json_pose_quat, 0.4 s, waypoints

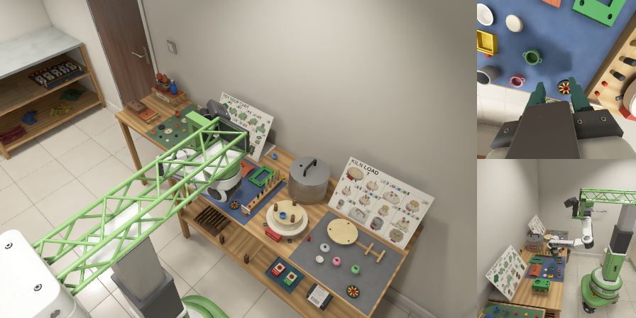R 610 235 904, -1 0 -100, 50 -87 0, 48. Base. Camera -233 -638 2305, 51 49 -71, 67 -74 -4
{"arm": {"position": [0.610, 0.235, 0.904], "rotation": [0.000, 0.967, 0.256, -0.004], "gripper": 0.048}, "base": [0.000, 0.000, 0.000]}

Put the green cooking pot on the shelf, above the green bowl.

{"arm": {"position": [0.623, 0.295, 0.879], "rotation": [0.000, 0.888, 0.460, -0.001]}}
